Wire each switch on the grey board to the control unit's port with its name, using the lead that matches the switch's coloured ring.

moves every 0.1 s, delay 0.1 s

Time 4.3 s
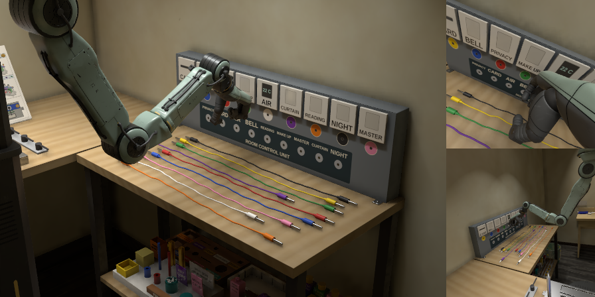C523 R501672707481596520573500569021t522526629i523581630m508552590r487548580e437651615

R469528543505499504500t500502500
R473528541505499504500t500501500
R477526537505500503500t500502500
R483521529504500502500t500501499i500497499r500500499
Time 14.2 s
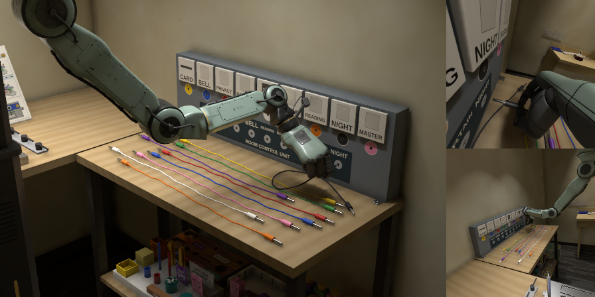C523 R570690644528595516549500413000t522545629i525563631m508554576r487552567e461637617

hold
hold
hold
R504500503500494500500
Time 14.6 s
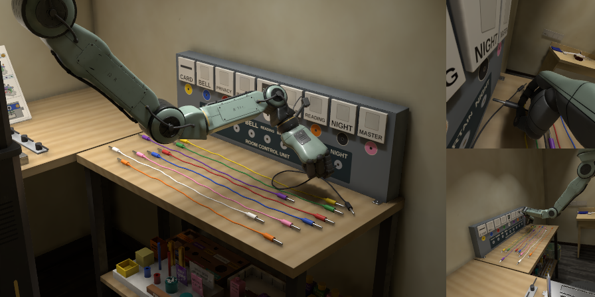C523 R570690644528595516549500413000t522545629i525563631m508554576r487552567e461637617

R508500506500489499500
R508500506501492499500t501506497
R506501505501497500500
R505500505500499500500
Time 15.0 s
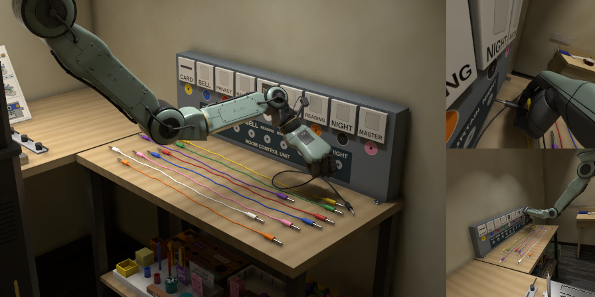C523 R573690647527595519558500418000t522545629i525563631m508554576r487552567e462637616

R505499505
R503500504
R501500501
hold
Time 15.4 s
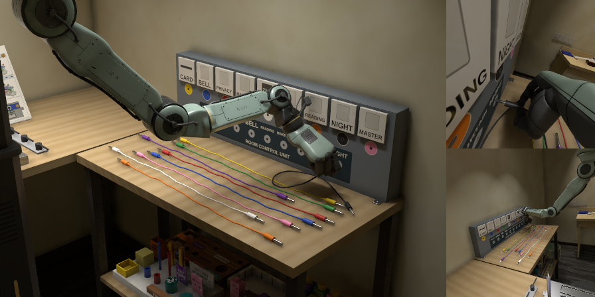C523 R575690649526595519558500419000t522545629i525563631m508554576r487552567e464635618

hold
hold
hold
hold
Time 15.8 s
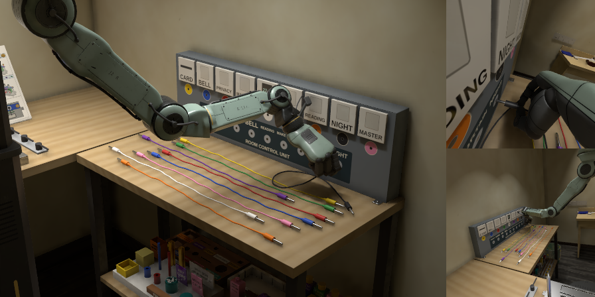C523 R575690649526595519558500419000t522545629i525563631m508554576r487552567e464635617

hold
hold
R502500502501499499500t501508497i501493496
R504499504502498498500t501508496i501492495
